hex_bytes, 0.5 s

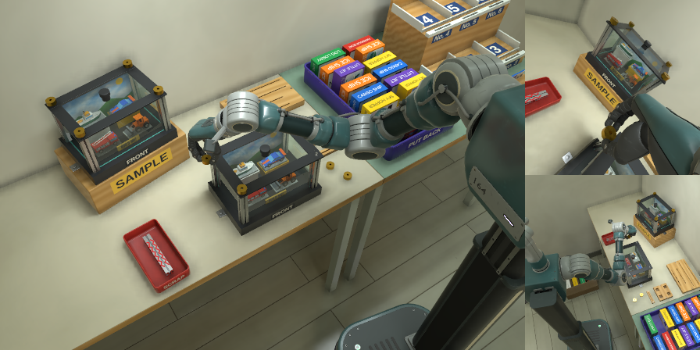R -141 914 797, -1 100 -1, -85 0 52, 18, tips 15 29 124, 23 62 125, 6 62 125, -10 42 56, -22 42 51. Base. Camera 1130, 0 78 63, 100 0 0

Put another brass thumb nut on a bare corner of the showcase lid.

5AB8CC7EC7F07FA73EF78800800800800800800800800800800800800800800800800800800
